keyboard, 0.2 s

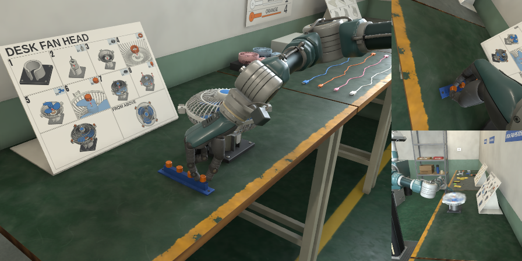R 24 443 707, -1 100 -1, -99 -1 -10, 2, tips 15 35 124, 16 58 126, 7 45 63, -10 42 56, -22 42 51. Base. Camera 478, 1 43 90, 100 -2 0

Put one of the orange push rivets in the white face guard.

> d1 r35 w1 x1 ring 0 2 -1
